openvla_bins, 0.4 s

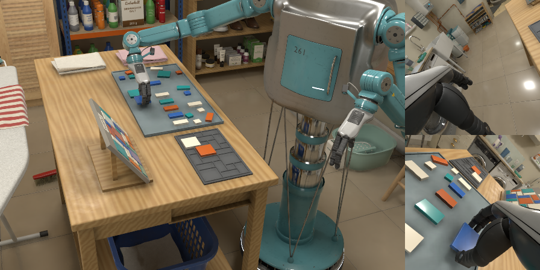R -232 -148 1875, -4 84 54, 36 51 -78, 52, tips 15 12 125, 21 78 125, 4 79 125. L 410 53 1386, -2 83 56, 62 -43 66, 96, tips 15 12 123, 21 -106 124, 4 -106 125. Base. Camera 1782, 3 -84 -54

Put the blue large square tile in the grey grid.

176 148 81 129 129 127 98 128 128 128 128 128 128 128 128 128 128 128 128 128 128 128 255 128 128 128 128 128 128 128 128 128 128 128 128
